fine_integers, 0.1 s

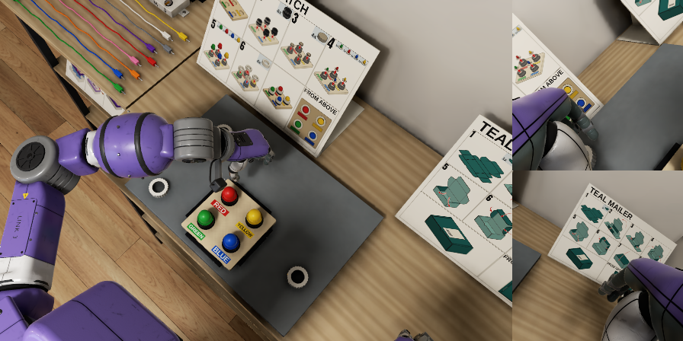R 500 -180 269, 0 0 -100, 100 0 0, 96, tips 15 -12 123, 21 106 124, 4 106 125, -13 107 122. L 599 245 108, -1 0 -100, -99 16 1, 40, tips 15 -9 125, 15 -84 126, 6 -43 74, -10 -41 66. Base. Camera 350 -79 987, 26 33 -91, 77 -63 0
50012,-18025,26872,22215,22209,18,9600,1494,-1202,12307,2112,10563,12424,394,10632,12533,-1255,10667,12163,59850,24538,10778,20295,-23853,-45,3955,1530,-905,12473,1500,-8378,12575,634,-4342,7422,-1011,-4051,6562,0,0,0

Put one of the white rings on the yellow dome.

50016,-18023,26867,22213,22203,16,9600,1492,-1200,12307,2113,10562,12425,393,10631,12533,-1256,10666,12164,64250,27545,9078,21871,-22535,-60,3930,1526,-915,12474,1502,-8396,12576,634,-4392,7428,-1013,-4050,6571,10,15,1
